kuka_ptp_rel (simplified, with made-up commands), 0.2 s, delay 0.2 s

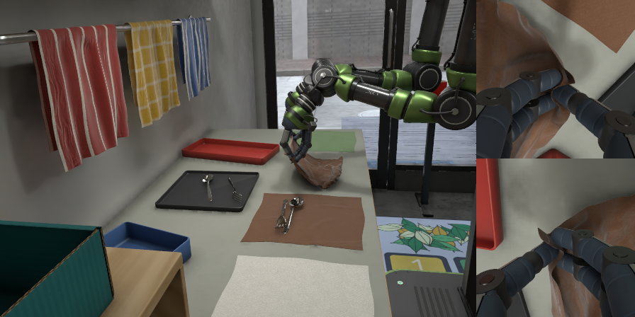R joints -23 2 102 -21 -60 -152, 542 -55 104, 14 0 -99, -99 3 -14, 0, tips 0 -6 145, 12 5 147, -12 5 147. L joints -18 -2 107 -34 -71 -129, 520 157 102, 13 0 -99, 85 51 12, 0, tips 0 6 146, 12 -4 148, -12 -4 147. Torso joints 678. Base. Camera 381 1334 515, 24 -91 -33, -97 -24 -6

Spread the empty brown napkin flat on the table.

R: PTP_REL {A1 0.00, A2 -0.39, A3 2.85, A4 -1.59, A5 -0.15, A6 0.82}
R: GRIP(0.4)
L: PTP_REL {A1 -0.02, A2 0.06, A3 2.35, A4 0.48, A5 1.69, A6 -2.91}
